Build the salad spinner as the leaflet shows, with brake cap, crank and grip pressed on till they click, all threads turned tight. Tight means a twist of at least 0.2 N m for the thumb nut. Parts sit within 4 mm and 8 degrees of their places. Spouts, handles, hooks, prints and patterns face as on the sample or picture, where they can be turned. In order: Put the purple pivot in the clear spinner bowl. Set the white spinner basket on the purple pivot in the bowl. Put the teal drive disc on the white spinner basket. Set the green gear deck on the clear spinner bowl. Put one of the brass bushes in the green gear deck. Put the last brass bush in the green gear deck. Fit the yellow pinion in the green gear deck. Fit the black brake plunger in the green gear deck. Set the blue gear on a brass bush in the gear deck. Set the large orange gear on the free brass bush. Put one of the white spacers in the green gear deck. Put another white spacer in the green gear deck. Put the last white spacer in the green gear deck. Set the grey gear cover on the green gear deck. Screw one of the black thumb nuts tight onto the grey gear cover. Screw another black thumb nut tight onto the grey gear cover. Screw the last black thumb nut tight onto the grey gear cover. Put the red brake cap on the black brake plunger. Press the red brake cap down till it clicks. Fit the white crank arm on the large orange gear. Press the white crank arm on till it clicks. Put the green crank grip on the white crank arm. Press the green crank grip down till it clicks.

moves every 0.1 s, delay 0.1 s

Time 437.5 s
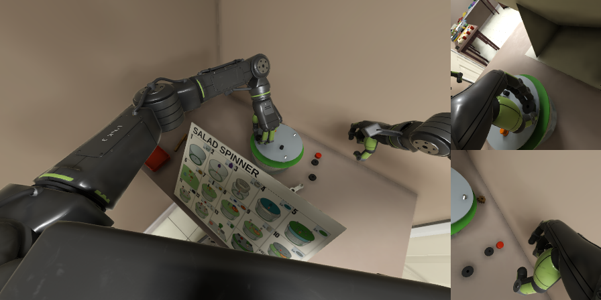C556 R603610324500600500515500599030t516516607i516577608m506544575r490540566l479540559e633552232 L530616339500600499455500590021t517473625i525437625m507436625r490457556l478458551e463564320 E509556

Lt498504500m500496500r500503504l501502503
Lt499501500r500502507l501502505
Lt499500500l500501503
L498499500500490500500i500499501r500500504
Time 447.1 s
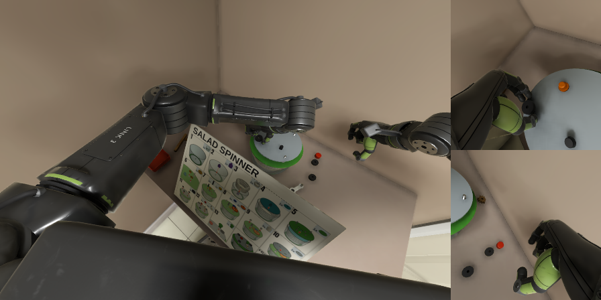C556 R602610325500600500515500599030t516516607i516577608m506544575r490540566l479540559e633552233 L530617340500600500556500417031t515476625i524430625m506430625r490460566l478461559e467564319 E509556

Lt500495500i500505500m500504500
Lt499500500i500505500m500504500
Li500505500m500505500
Lt500497499i500501500m500500499
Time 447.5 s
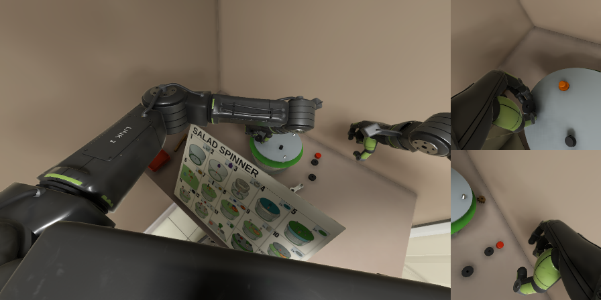C556 R602610325500600500515500599030t516516607i516577608m506544575r490540566l479540559e633552233 L529617340500600500556500417022t516472625i524436626m506435625r490460566l478461559e467564319 E509556

Lt501488497i499503499m500502499r500500499l501500499
Lt501480494i499506497m500505497r500500497l501500497
L499498499501510500500t502478493i498509497m500508497e494493503
L499498500501524500500t502481494i498510497m500509497r500500497l501500497e483482507
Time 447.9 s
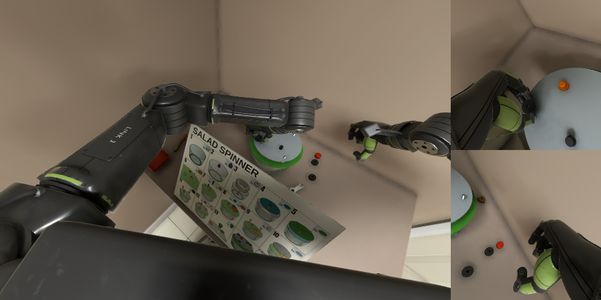C556 R602610324500600500515500599030t516516607i516577608m506544575r490540566l479540559e633552233 L530617340500600499556500417019t515470624i524436625m506435625r490460565l479461558e467564319 E509556

L498498500500537500500i498511497r500500497e472479509
L498498500500547500500t500485495i499510497m500508497l500500498
L499498500500551500500t500483495r500500497l500500498
L499498499500552500500t500481494i498510497m500509497l500500498
